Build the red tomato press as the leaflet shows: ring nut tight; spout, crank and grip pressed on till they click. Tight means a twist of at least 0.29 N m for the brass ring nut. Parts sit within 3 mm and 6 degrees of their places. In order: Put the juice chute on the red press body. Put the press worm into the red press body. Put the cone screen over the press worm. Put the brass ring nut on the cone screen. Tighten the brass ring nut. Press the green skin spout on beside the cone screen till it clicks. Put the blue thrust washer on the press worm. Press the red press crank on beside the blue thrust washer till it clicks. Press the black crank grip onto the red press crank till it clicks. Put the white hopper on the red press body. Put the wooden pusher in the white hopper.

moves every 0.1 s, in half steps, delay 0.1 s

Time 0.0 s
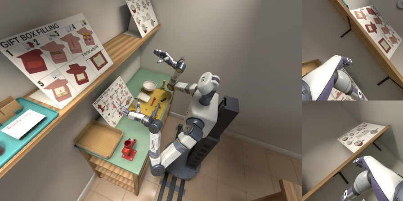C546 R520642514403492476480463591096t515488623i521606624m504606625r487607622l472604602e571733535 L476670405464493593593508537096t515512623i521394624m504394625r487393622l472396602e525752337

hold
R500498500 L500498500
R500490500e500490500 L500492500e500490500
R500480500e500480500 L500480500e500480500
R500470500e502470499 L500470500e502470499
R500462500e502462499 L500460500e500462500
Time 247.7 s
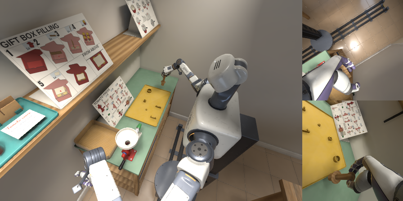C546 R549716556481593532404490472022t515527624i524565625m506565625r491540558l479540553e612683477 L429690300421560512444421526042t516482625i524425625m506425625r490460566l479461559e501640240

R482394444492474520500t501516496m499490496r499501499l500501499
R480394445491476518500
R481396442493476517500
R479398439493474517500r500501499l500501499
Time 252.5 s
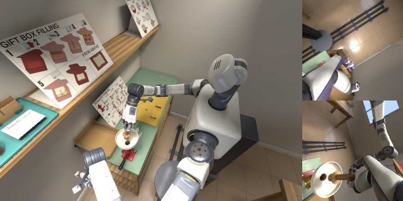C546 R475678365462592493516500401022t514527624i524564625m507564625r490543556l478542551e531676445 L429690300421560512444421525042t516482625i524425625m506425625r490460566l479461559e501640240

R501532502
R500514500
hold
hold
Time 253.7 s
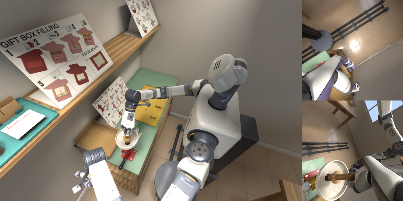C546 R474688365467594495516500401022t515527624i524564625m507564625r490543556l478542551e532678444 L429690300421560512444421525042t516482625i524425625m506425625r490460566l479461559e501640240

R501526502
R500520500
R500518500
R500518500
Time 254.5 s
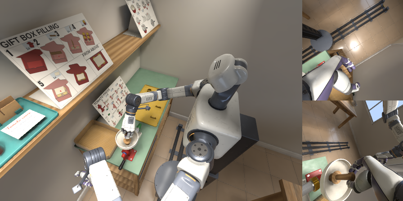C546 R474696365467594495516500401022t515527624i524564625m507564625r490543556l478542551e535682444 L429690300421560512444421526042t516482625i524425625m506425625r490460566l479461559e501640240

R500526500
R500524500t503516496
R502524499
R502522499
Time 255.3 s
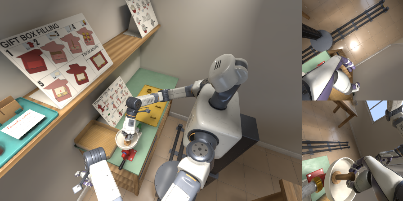C546 R475702365466594495516500401022t516527625i524564625m507564625r490543556l478542551e537685444 L429690300421560512444421526042t516482625i524425625m506425625r490460566l479461559e501640240

hold
R498500501500500500500
hold
hold
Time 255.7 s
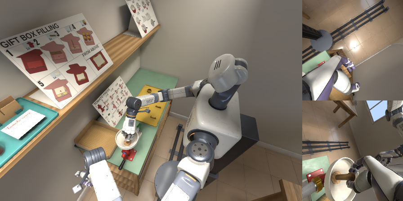C546 R474702365466594495516500401022t516527625i524564625m507564625r490543556l478542551e537685444 L429690300421560512444421526042t516482625i524425625m506425625r490460566l479461559e501640240

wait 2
R500500500
hold
Rt500516496i498495499
hold
Rt500513497i499496499m499492497
Rt500505499i500498499m500497499
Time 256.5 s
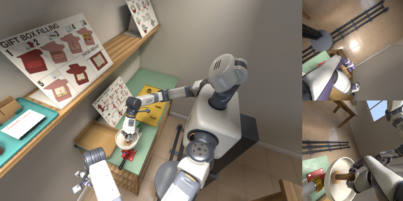C546 R474702365466594495516500401022t515526625i523564625m506564625r490543556l478542551e537684444 L429690300421560512444421526042t516482625i524425625m506425625r490460566l479461559e501640240

Rt500499500i501500500m500501500
Rt500497500i501503500m501503500
Rt501495500i500505500m500505500
Rt500487499i500515500m500516499r500499504l501498502
Rt500489500i500512501m500513500l500498505
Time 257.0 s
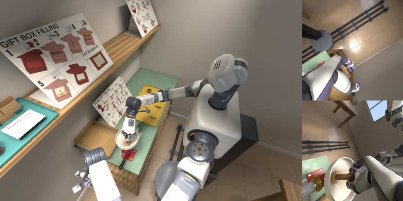C546 R474702365466594495516500401031t516522625i524568625m507568625r490543556l478541551e537684444 L429690300421560512444421526042t516482625i524425625m506425625r490460566l479461559e501640240

Rt499493500i500509500m500509500r500497504l500499504
Rr500499505l500499503
Rt500501500r500499505
R500498500t500501500l500500502
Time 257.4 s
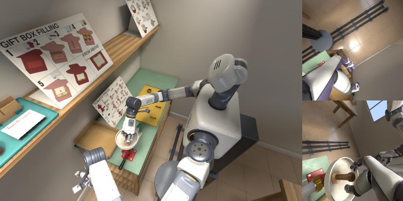C546 R474702365466594495516500401051t515513625i524579625m507579625r490540562l478539556e537685444 L429690300421560512444421526042t516482625i524425625m506425625r490460566l479461559e501640240

R504486500l501500502
R510470502r500500502
R520450508l500500502
R530436517l500500502
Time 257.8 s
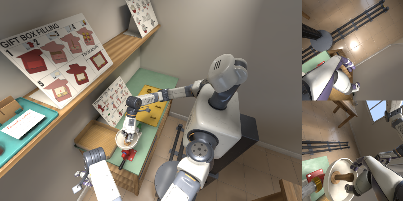C546 R475698365466594495516500401050t515514625i524579625m507580625r490540566l479539558e536683445 L429690300421560512444421526042t516482625i524425625m506425625r490460566l479461559e501640240

R550440538
R570454562
R583468580
R587474584
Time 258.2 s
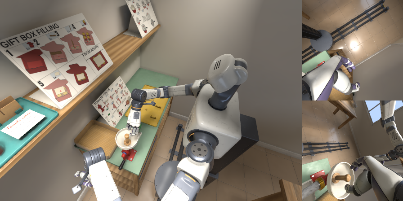C546 R486688373466594495515500401050t515514625i524579625m507580625r490540566l479539559e542681455 L429690299421560512444421525042t516482625i524425625m506425625r490460566l479461559e501640240

R588476586
R586476583501500497500
R571480568
R550486549
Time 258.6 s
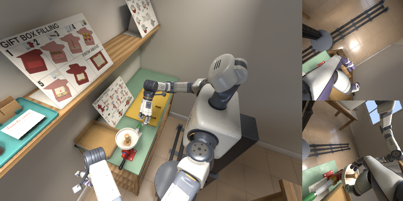C546 R502683389466594495515500401050t515514625i524579625m507580625r490540566l479539559e556680469 L429690300421560512444421526042t516482625i524425625m506425625r490460566l479461559e501640240

R526494525
hold
hold
hold
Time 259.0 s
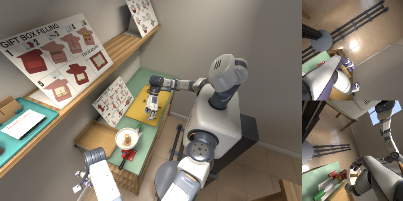C546 R507681394466594495515500401050t515514625i524579625m507580625r490540566l479539559e559679472 L429690300421560512444421526042t516482625i524425625m506425625r490460566l479461559e501640240

R500500500
hold
hold
hold
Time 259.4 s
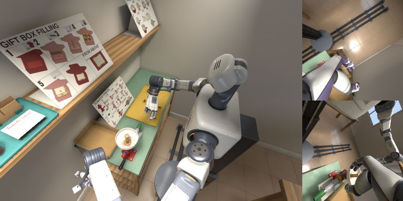C546 R507681394467594495515500401050t515514625i524579625m507580625r490540566l479539559e559679472 L429690300421560512444421526042t516482625i524425625m506425625r490460566l479461559e501640240

hold
hold
hold
hold
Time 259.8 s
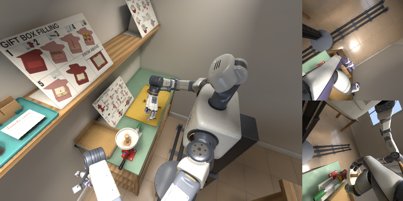C546 R507681394467594495515500401050t515514625i524579625m507580625r490540566l479539559e559679472 L429690300421560512444421526042t516482625i524425625m506425625r490460566l479461559e501640240

hold
hold
hold
hold
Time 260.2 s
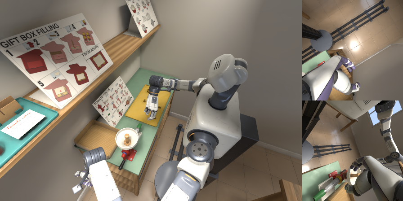C546 R507681394467594495515500401050t515514625i524579625m507580625r490540566l479539559e559679472 L429690300421560512444421526042t516482625i524425625m506425625r490460566l479461559e501640240

done
